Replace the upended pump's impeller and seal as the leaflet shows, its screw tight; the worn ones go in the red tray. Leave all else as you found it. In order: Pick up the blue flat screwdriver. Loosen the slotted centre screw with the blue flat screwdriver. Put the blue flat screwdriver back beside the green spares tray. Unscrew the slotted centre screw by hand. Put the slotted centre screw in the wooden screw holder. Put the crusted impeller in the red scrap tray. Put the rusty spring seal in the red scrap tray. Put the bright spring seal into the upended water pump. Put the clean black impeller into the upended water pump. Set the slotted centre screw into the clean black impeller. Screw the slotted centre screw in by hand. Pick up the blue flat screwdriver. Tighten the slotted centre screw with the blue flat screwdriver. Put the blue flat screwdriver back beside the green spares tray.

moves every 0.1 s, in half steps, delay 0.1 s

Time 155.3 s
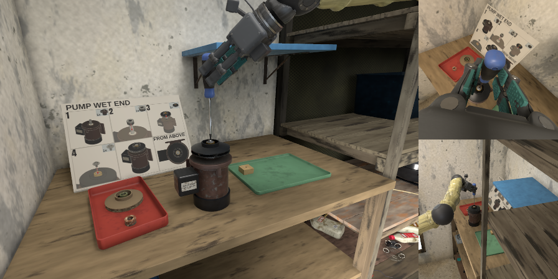C517 R500504387433562540551500586032e658461369

R498504496500522500500
hold
R497506501500500500500
hold
hold
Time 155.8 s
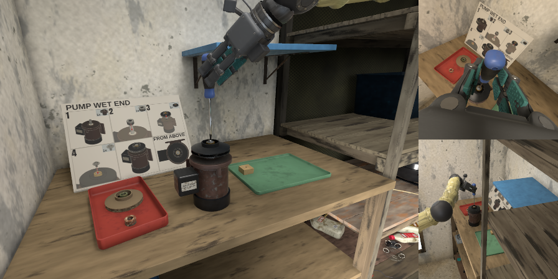C517 R499504387437562546559499581032e655459367

R497506498501498498500
hold
hold
R497502501498504499500
R497498501498506499500
